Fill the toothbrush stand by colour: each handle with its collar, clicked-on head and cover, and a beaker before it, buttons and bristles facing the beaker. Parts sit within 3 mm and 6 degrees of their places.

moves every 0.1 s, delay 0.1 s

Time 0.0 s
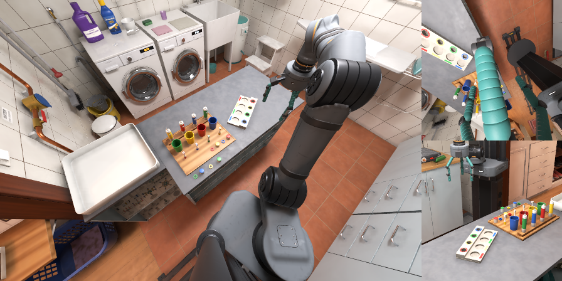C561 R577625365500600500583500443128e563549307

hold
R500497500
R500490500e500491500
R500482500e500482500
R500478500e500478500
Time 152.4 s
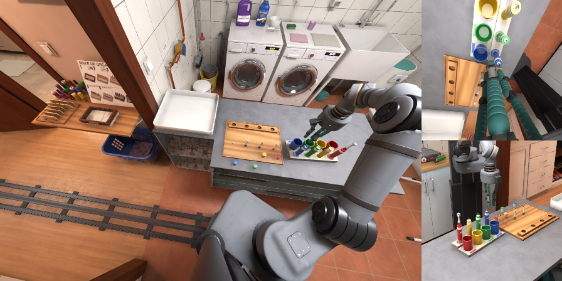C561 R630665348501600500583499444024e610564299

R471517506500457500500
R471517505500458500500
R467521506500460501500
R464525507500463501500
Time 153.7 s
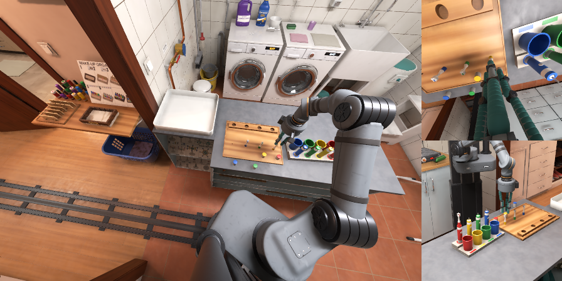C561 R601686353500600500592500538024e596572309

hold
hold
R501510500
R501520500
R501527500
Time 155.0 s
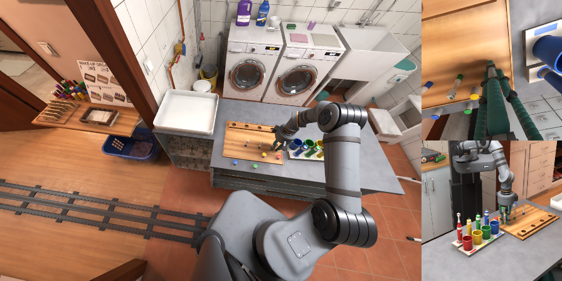C561 R601706353500600500593500538024e597586316

R500500500500500499483
hold
R500500500500500500500
hold
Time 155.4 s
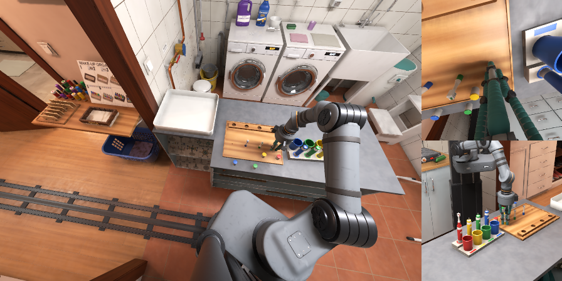C561 R601706353500600500592500538016e597586316

hold
hold
hold
hold
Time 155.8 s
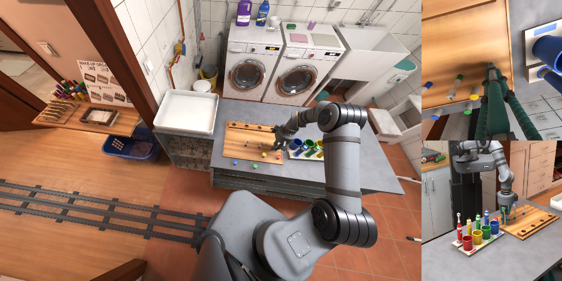C561 R601706353500600500593500538014e597586316

hold
hold
R500489500
R501478500500501500500
R509470499500505500500
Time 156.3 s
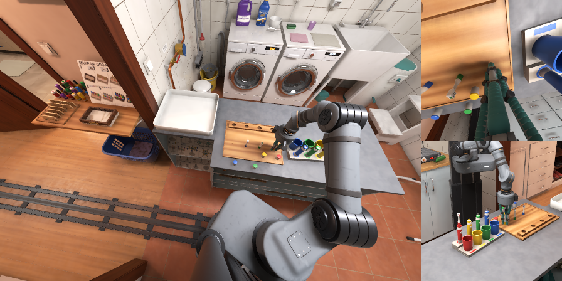C561 R601705353500600500593500538014e597584315

R518468499499512500500
R525471500499523501500
R526476501500533500500e513490489
R525480501500538500500e513495491
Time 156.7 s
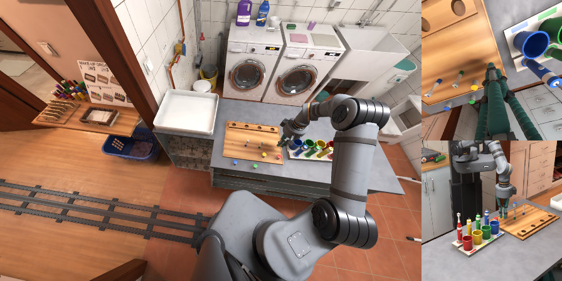C561 R608692353500600500598500520014e600576311

R523483500500540500500
R524485501500540500500
R524486501500540500500
R524487500499540500500
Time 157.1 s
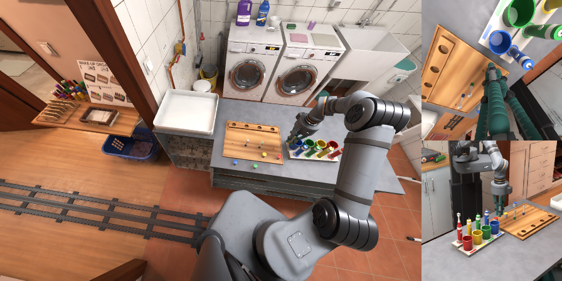C561 R618683353500600500593501462014e606573307

R524487500499540499500
R525488499500540499500
R525488499500541499500
R526488498500541500500
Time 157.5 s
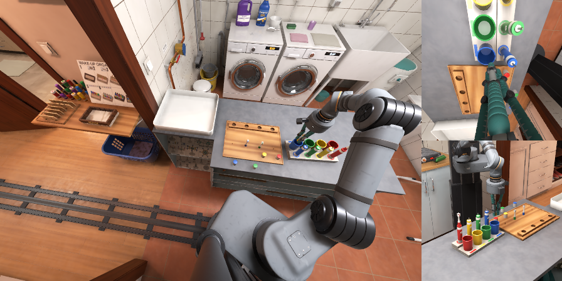C561 R630677353500600500548500412014e612572306

R526489498500540500500
R526490497500540500500
R525491496500540499500
R526492495500540499500
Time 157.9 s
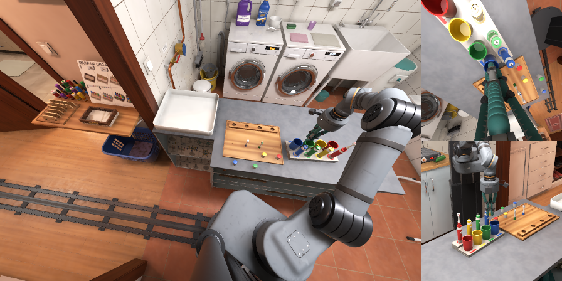C561 R640673352499600500496500400014e616573305

R526492494500540500500
R526492492500541500500
R527493490500540499500e514505493
R526494488500535499500
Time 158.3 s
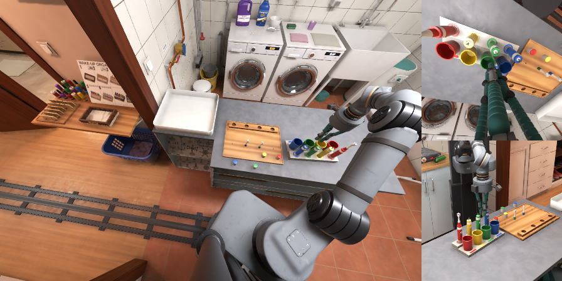C561 R651669349499600500440500420014e621574303

R526495485500528500500
R525497483500519500500
R521499481500511500500
R516500483
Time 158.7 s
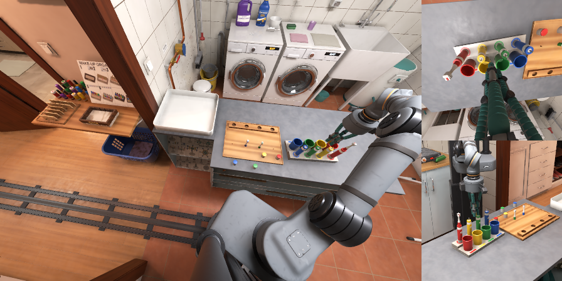C561 R663667344500600500412500452014e627576299

R510500488500501499500
R504500495
R500500499499500500500
hold
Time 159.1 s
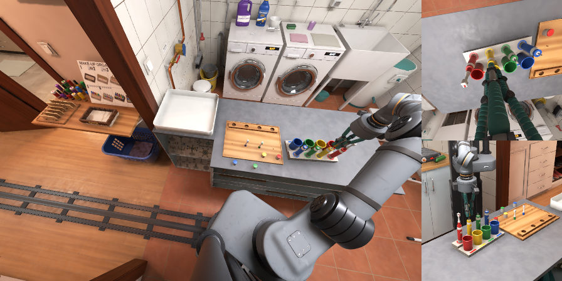C561 R667667338500600501410501456014e629575296

hold
hold
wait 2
R500501500
R501503500
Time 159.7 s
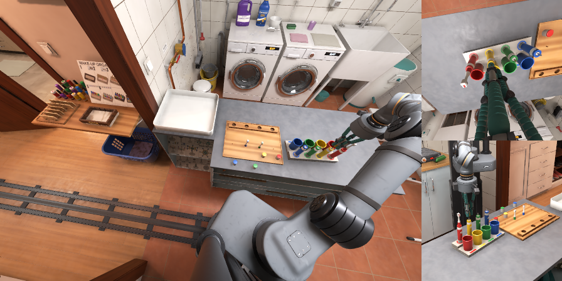C561 R667667338500600500410500456014e629575296

R500504500
R500504500
R500504500
R500504500
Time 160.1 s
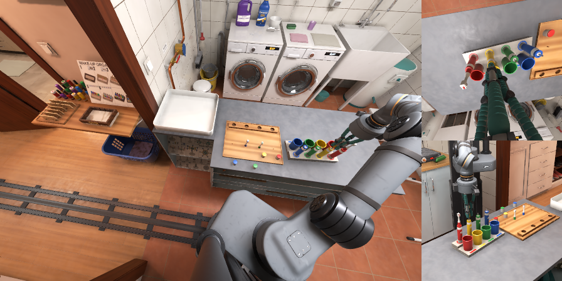C561 R667669338500600500410500456014e630576297

R500504500
R500505500
R500505500
R500504500
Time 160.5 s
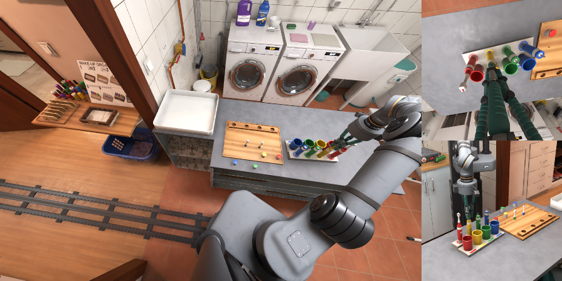C561 R667671338500600500410500456014e630577297

R500504500
hold
hold
hold
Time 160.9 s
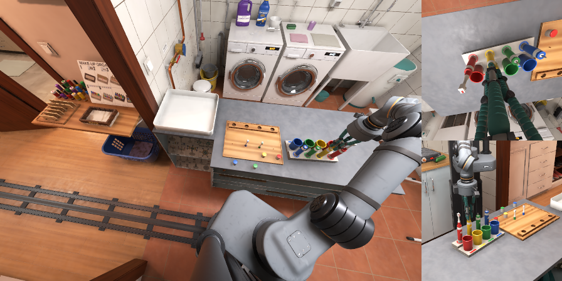C561 R667672338500600500410500456014e630577297

R500504500
R500506500
R500508500
R501507500
R500508500
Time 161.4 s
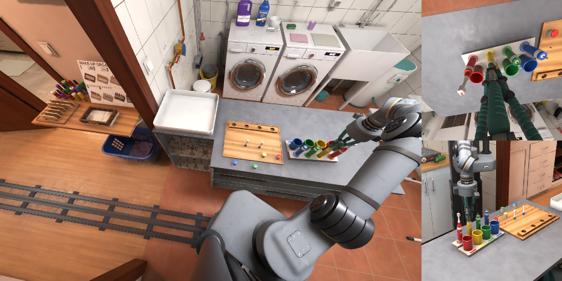C561 R668673339500600500410500456014e631578298

R500509500
R500511500
R501511501
hold
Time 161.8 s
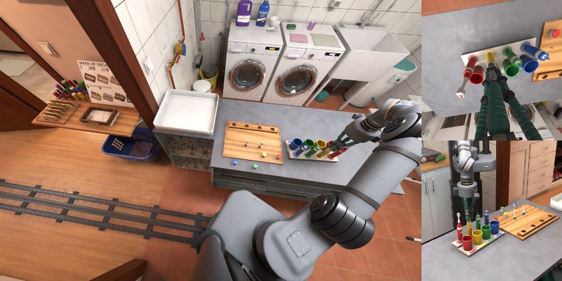C560 R668674339500600500410500456014e631579298

hold
R500505500
R500501500
hold
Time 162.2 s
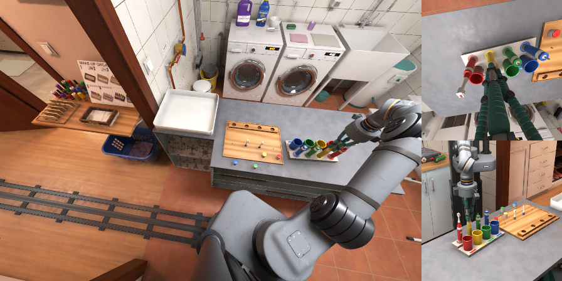C561 R668674339500600500410500456013e631578298

hold
hold
R500501500500500500511
hold
hold
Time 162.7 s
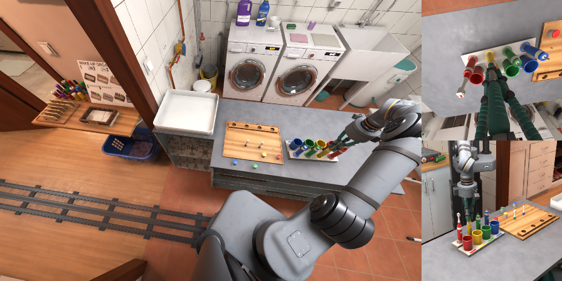C561 R667674338500600500410500456014e631578298

hold
hold
hold
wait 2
R500488500
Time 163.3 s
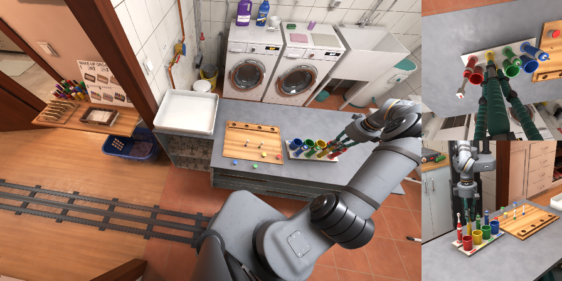C561 R667674338500600500410500456025e630578297

R500475500
R500464500
R499460499
R495463501
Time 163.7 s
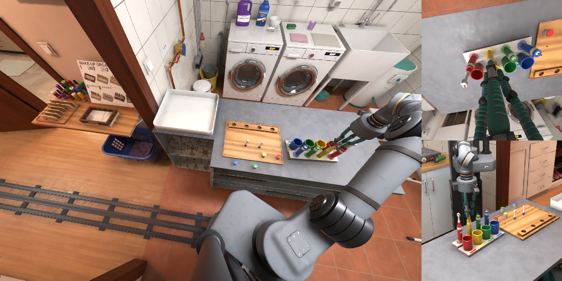C561 R668665338500600500410500456025e629574296

R489470502500498500500
R473482505500490500500
R459493507499480501500
R455502508499469500500
